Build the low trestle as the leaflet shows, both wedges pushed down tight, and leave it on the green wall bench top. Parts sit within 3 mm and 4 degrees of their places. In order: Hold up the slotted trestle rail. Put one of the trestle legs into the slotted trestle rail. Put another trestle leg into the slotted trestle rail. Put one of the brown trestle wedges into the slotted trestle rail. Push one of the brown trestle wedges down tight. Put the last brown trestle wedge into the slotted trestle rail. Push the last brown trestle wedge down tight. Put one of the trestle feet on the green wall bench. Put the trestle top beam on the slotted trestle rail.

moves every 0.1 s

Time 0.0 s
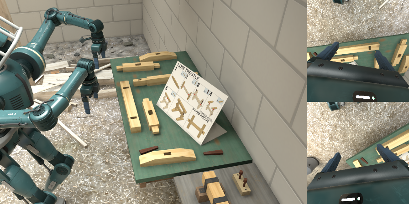C537 R426735550500600499517501599110e394698485 L425729641501600500516500599110e359678678

hold
R500497500 L500497500
R500490500e500490500 L500490500e500491500
R500481500e500482500 L500481500e500482500
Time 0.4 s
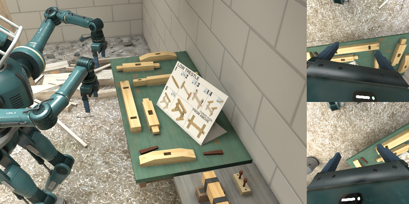C537 R426732550500600499517501599110e394697485 L425726641501600500516500599110e359677678

R500476500e500477500 L500476500e500476500
R500477500e500477500 L500477500e500477500
R500481500e500479500 L500481500e500479500
R500489500e500487499 L500489500e500486501
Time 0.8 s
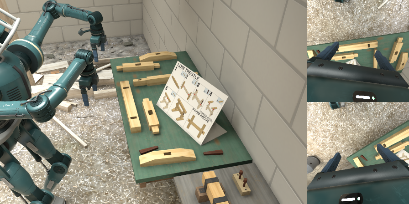C537 R426723550500600499517501599110e394687486 L425717641501600500516500599110e359667678

hold
hold
hold
hold
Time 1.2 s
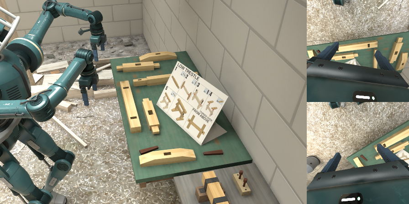C537 R426723550500600499517501599110e394686485 L425717641501600500516500599110e360666679

hold
B502502502
B507506506
B515511513
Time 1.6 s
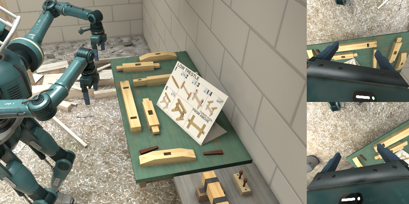C537 R428723552500600499515501599110e396686487 L426717643501600500515500599110e360666680

B523518519
B530524525
B536529530
B540532535
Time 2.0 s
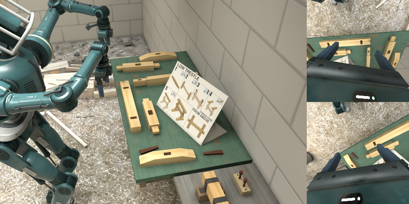C537 R442723569500600499508501600110e413686500 L433717659501600500507500600110e364666690

B544535538
B546538540
B548539541
B548539542
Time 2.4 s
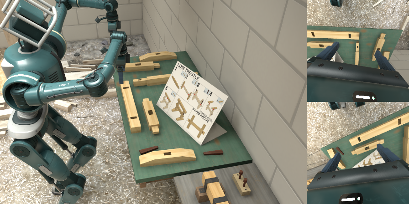C537 R462723597500600499496501600110e440686524 L442717686501600500496500600110e370666707

B547538541
B544537539
B541534536
B536530532
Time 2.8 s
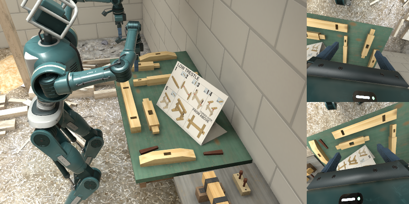C537 R476723625500600499485501599110e464686551 L447717711501600500484500599110e373666725

B531524527
B525519521
B518513515
B510508508
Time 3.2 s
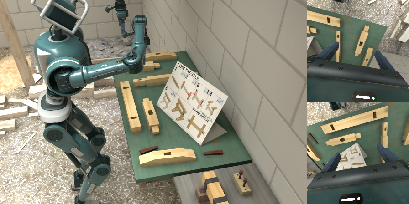C537 R483723640500600499480501598110e476686567 L449717724501600500479500598110e374666735

hold
hold
hold
hold
